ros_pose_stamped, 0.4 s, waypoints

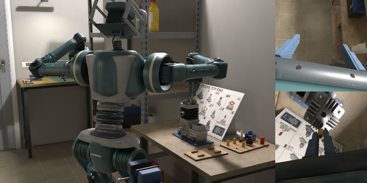R 529 -175 257, 1 -1 -100, -29 96 -1, 12. L 340 530 422, 46 49 -74, 72 -69 0, 95. Base. Camera -1178 -864 612, 83 52 -18, 53 -85 -1
right_pose: {position: {x: 0.5286, y: -0.1751, z: 0.2574}, orientation: {x: -0.145, y: 0.989, z: -0.004, w: 0.003}}
right_gripper: {position: 0.0124}
left_pose: {position: {x: 0.3396, y: 0.5301, z: 0.4217}, orientation: {x: -0.858, y: -0.368, z: -0.329, w: 0.143}}
left_gripper: {position: 0.0950}
base: {forward: 0.0000, left: 0.0000, turn_left: 0.000}

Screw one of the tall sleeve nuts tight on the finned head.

right_pose: {position: {x: 0.5324, y: -0.1669, z: 0.2542}, orientation: {x: -0.157, y: 0.988, z: -0.004, w: 0.002}}
right_gripper: {position: 0.0090}
left_pose: {position: {x: 0.3393, y: 0.5296, z: 0.4221}, orientation: {x: -0.858, y: -0.367, z: -0.329, w: 0.143}}
base: {forward: -0.0002, left: -0.0001, turn_left: 0.000}
